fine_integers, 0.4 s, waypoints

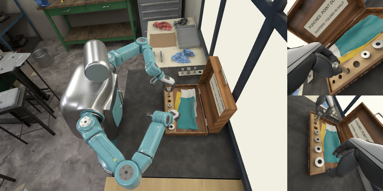R 493 -114 133, -1 0 -100, 64 77 -1, 51, tips 15 14 125, 21 79 126, 4 80 126. L 489 170 97, 0 0 -100, -100 0 0, 12, tips 15 -32 125, 21 -58 126, 4 -58 126. Base. Camera 461 -613 1005, -13 63 -77, 99 5 -12
49277,-11386,13261,-10715,-29481,56,5060,1472,1390,12460,2064,7913,12604,417,7987,12571,48930,16985,9712,-22192,22234,-36,1159,1486,-3172,12458,2091,-5825,12616,396,-5839,12567,0,0,0

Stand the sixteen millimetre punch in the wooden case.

49317,-11363,13318,-10715,-29482,53,5103,1483,1377,12460,2061,7931,12604,421,7994,12567,49021,16884,9700,-22073,22099,-245,0,1767,-4951,11863,2061,-4595,12193,437,-5258,12330,-43,-28,-1
